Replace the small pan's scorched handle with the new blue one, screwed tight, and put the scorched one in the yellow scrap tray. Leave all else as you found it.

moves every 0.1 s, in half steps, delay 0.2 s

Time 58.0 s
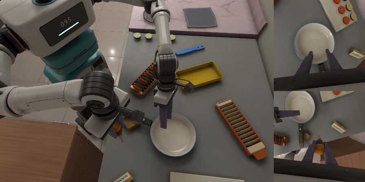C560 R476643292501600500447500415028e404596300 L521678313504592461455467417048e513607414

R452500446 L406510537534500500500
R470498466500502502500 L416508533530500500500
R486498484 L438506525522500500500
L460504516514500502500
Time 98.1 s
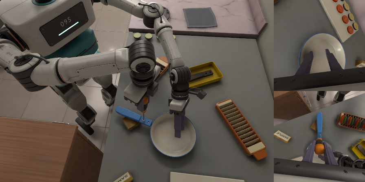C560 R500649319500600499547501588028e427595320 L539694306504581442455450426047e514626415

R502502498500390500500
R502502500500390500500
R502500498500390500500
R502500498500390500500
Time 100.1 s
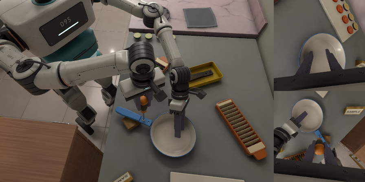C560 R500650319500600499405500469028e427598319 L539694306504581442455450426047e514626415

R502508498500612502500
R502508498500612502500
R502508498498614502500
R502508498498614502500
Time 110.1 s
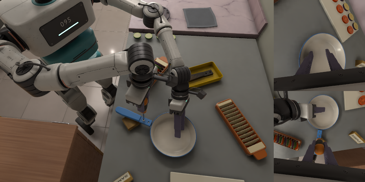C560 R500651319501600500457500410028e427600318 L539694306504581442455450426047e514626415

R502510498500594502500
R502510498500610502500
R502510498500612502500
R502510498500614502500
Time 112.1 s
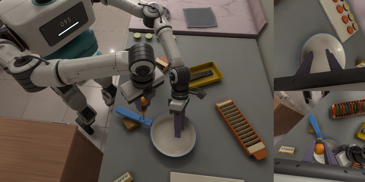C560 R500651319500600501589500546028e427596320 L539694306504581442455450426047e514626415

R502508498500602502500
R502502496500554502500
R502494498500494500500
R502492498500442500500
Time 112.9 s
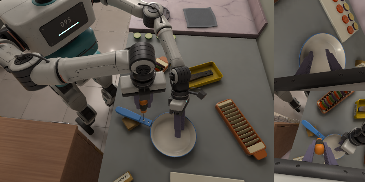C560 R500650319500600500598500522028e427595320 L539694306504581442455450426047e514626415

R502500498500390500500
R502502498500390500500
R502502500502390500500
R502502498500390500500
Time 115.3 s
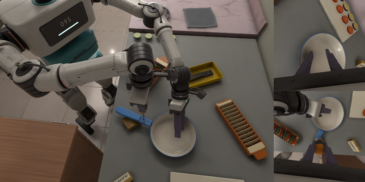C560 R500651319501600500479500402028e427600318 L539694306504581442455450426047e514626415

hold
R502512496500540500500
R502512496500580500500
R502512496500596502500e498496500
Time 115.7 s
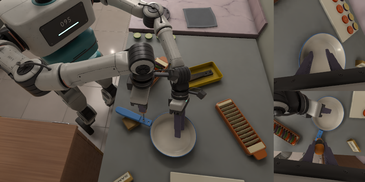C560 R500651319501600500475500403028e427600319 L539694306504581442455450426047e514626415

R504514498500596502500e500494502
R502514498498596502500
R502516498498596502500
R502516496500596502500
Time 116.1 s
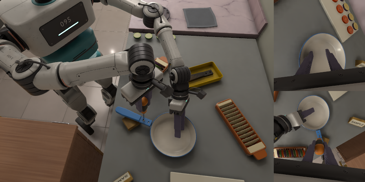C560 R500651319501600500419500441028e427599319 L539694306504581442455450426047e514626415

R502516496500596502500
R502518498500596502500
R502518498500596502500
R502518498500596502500
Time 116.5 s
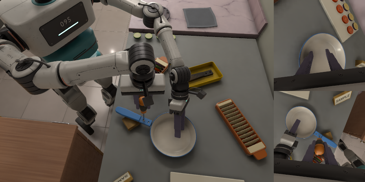C560 R500651319500600499400500508028e427598319 L539694306504581442455450426047e514626415

R504520496500596502500
R504520496500598502500
R502520498498600502500
R502520498498592502500
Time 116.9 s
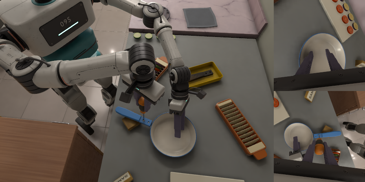C560 R500651319500600500430500572028e427597320 L539694306504581442455450426047e514626415

R502520496500582502500
R504520496500568502500
R504520496500552502500
R502520496500530500500
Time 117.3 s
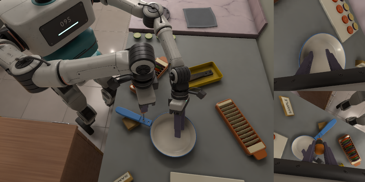C560 R500651319500600500487500599028e427597320 L539694306504581442455450426047e514626415

hold
R504520496
hold
R504520496500508502500
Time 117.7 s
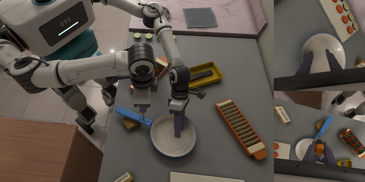C560 R500651319500600500503500600028e427597319 L539694306504581442455450426047e514626415

R504520496500530502500
R504520496500552502500
R502520498498564502500
R502520498498566502500
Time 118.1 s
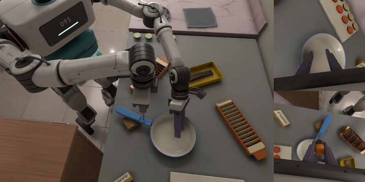C560 R500651319500600500516500599028e427597320 L539694306504581442455450426047e514626415

R502520496500566502500
R502520494500564502500
R502520494500544502500
hold
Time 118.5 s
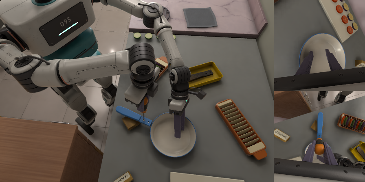C560 R500651320500600501557499582028e427596320 L539694306504581441454449427047e514626415

hold
R504514496496492502500
R504506498496480502500 L500518506
R504496500498482500500 L500504506
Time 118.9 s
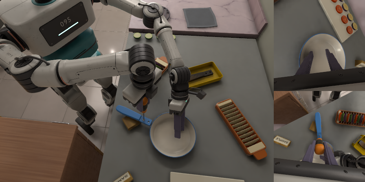C560 R500651320500600501565499576028e427596320 L539694306504581441454449427047e514626415

R502484498 L500486504
R502478500 L498452502
R500482502502502498500 L496418502500498502500
R498488504508502492500 L494414506502494506500
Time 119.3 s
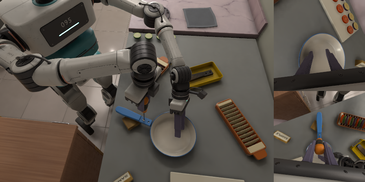C560 R501649319499600500557500582028e427596321 L539692306504582443455450426048e514625416

R498492502516502486500 L488426510504490510500
R498498502522504480500 L480444516506484516500e504456512
R496502504526506478500e445518439 L476458522506478522500
R494504506528504478500 L474466524508476524500
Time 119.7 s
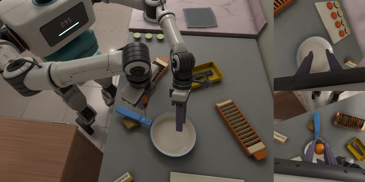C560 R501646320507599508557489581028e424595317 L537674308503583444462449423048e516616418

R496504506528504476500 L472470526510476526500
R496506506528504476500 L470472526510474526500
R496502506528504478500 L472470526510474524500
R494502506528504478500 L472470526510474524500
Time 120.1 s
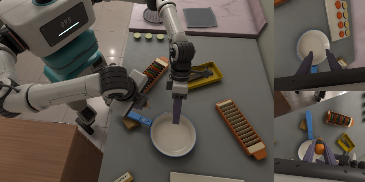C560 R500647321525593528556463574028e411600304 L531667313497586449487449415048e517608421

R494502504528504478500 L472470526510474524500
R494500504530504478500 L472468526510474522500
R494500504530504478500 L470470526512474522500
R494500502528504478500 L470470526514472522500
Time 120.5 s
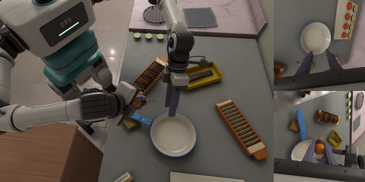C560 R498648322541579546549439562028e399610295 L525660319491588454514455412048e517603424

R494500502524502480500 L472470526514472522500
R496498502518502486500 L472468526512472522500
R498498502512502492500 L472468526512472520500
R500500500506500496500 L472468526514474520500
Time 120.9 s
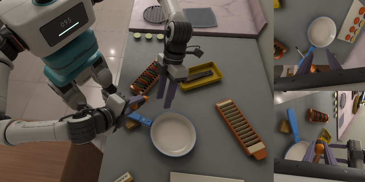C560 R497648323553561559540421546028e389620291 L518653325485591460539468414048e517598425

R500500500 L472470526516474520500
L472468524516472520500
L472470524514472518500
L472480518512476516500
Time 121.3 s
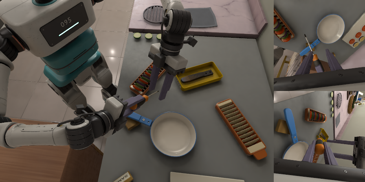C560 R497647323554557561538418543028e387623291 L512646330479592466561485422048e516594427

L474496510512482512500
L474518496508490508500
L476534484504496504500
L478542480
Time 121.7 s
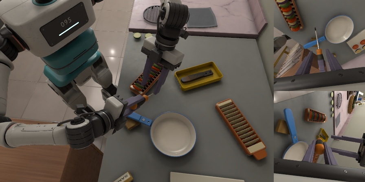C560 R497647323554558561538418543028e387623291 L506643333475592470574498433048e515591428

L480542478
L486532484
L492520490
L496508496
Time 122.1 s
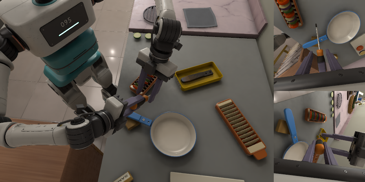C560 R497648323554558561538418543028e387623291 L501652329474592471574500433048e515594424

L498502498
hold
L500500500500498500460
L500500500500498500460
L500498500498500500460
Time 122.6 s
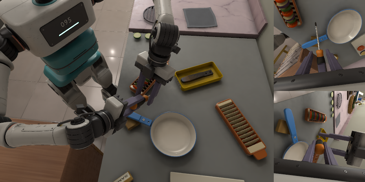C560 R497647323554558561538418543028e387623291 L501653328474592471574500433048e514595422

L500498500498500500460
L498500502500500500473
hold
hold
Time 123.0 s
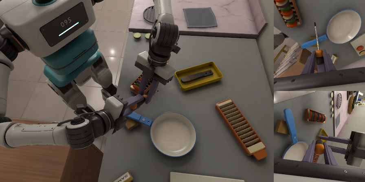C560 R497647323554558561538418543028e387623291 L501653328475592470575499434026e515595423

hold
hold
hold
R500500498500502500528
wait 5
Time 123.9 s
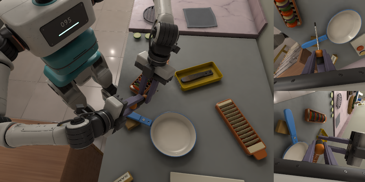C560 R497647323554557561538418543039e387623291 L501653328475592470575500434026e515595423

hold
hold
R496498496 L506504504
R490490490 L512512514
R480478480 L514522534504498500500
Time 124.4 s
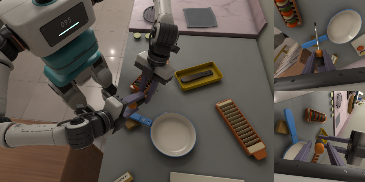C560 R497647323554557561538418543056e387623291 L501653328475592470575499434026e515595423

R466468468 L513532560508492500500
R452464466500500500511 L505536582514486498500e519488560
R438466475 L489532596518482496500
R430476489500498500527 L477528604522478496500
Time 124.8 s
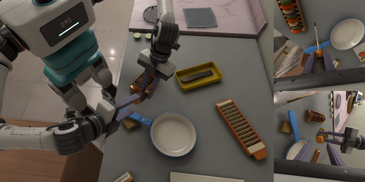C560 R491642317555557561538418543056e384622290 L503659338476593473578502437026e518596429

R426488503 L473528606524476494500
R438496513500498500530 L475528608524476494500
R458500512 L475526608522476494500
R478502508 L475526606522474492500e496478546
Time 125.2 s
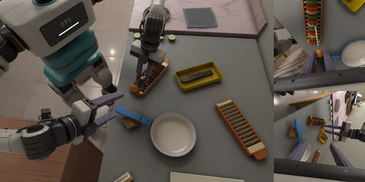C560 R476638316555557561538418543090e370620288 L498666360484597484587507452026e520592443

R492502504 L475528606522474492500e494478540
L475528606522476492500e496486540
L475526608522476490500e496488538
L475526606520474488500e494490534
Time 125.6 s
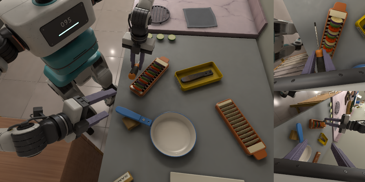C560 R472638317554557561538418543090e364621289 L493672384491600497595508471026e520588455

L475526602518474488500e494492530
L479534588516480490500e498500518
L485546566512486492500e504508502
L492560540508490496500e512528488
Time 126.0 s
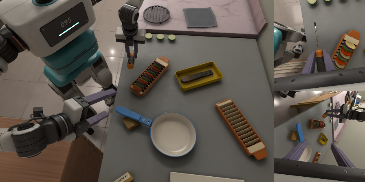C560 R472638317554557561538418543090e364621289 L487678407499600510600502490026e519586463

L496568516e518550478
R500500500 L498566502e520556480
L500556498500500500500e518552488
L500540500e512540494
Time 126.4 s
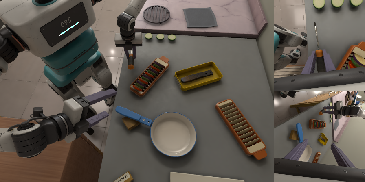C560 R472638317554557561538418543090e364621289 L485692414501599515600500496026e521592462

L500520500e506522500
L502508500500500500528e502506500
hold
hold
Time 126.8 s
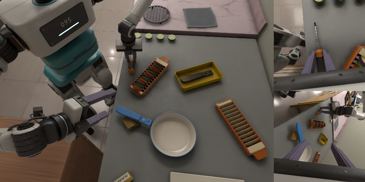C560 R472638318554557561538418543090e364621289 L485699414501599515600500496026e524600459

hold
hold
hold
hold
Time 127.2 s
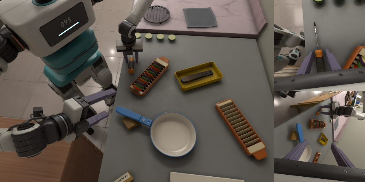C560 R472638317554557561538418543090e364621289 L485699414501599515600500496054e524600459

hold
L500492498
L500478498
L498456500500500500508
L498430498
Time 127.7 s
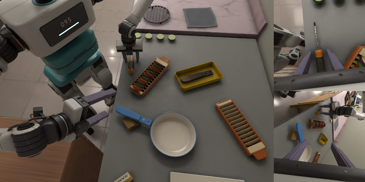C560 R472638317554557561538418543090e364621289 L485699414501599515600500496054e524600459

L500414494500500500528
L500410492
L498422492500500500536e484462512
L498446492e488470506
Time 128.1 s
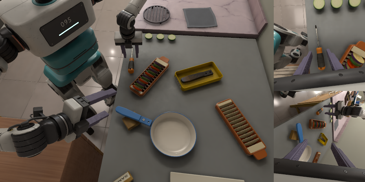C560 R472638317554557561538418543090e364621289 L485685413501599515600500496054e522594464

L500470496
hold
hold
hold
